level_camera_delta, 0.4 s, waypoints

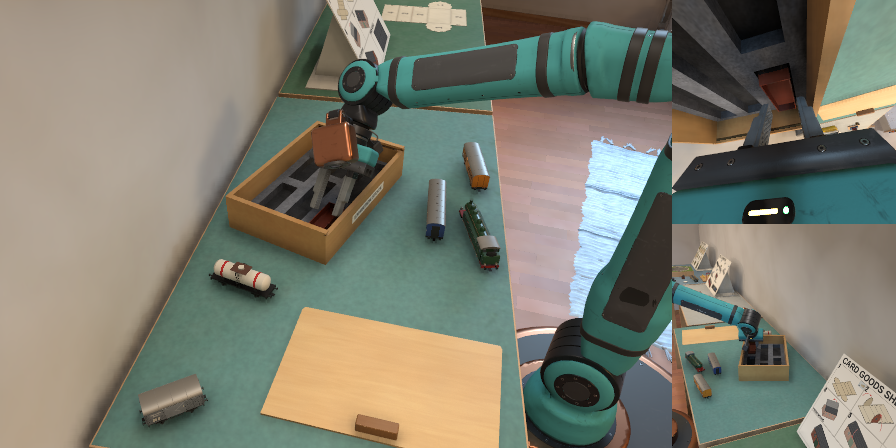R -9 625 821, -32 77 -55, 87 0 -50, 36. Camera 684, 1 63 78, 100 -1 0

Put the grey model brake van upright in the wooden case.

R485425464500507501500
